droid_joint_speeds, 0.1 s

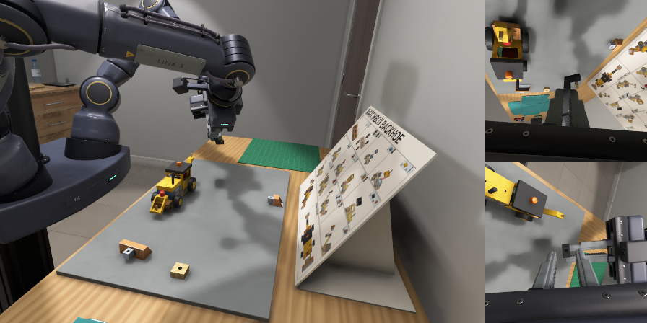R joints 6 51 41 72 -4 75 2, 484 38 199, -34 62 -71, -34 62 71, 26. L joints 30 23 40 113 8 27 -86, 478 85 166, 33 -63 -71, 94 25 23, 8. Torso joints 463. Base. Camera 686 -623 369, -17 92 -35, 98 21 7

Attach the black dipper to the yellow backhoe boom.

[-0.02, 0.04, -0.02, 0.10, -0.01, -0.14, 0.00, 0.76, 0.00, 0.00, 0.00, 0.00, 0.00, 0.00, 0.00, 0.95, 0.000, 0.000, 0.000, 0.00]
